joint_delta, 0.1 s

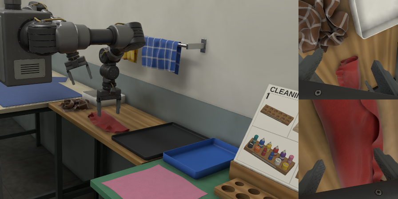R joints 92 4 -119 97 -61 -1 98, 472 -55 54, 1 0 -100, -99 11 0, 90. L joints 104 47 -116 127 -53 -13 43, 475 230 162, 25 -26 -93, 80 -48 35, 90. Torso joints 745. Base. Camera -409 -1453 598, 61 75 -27, 78 -62 5

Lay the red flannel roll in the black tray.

R498500499498501498498500 B500500500
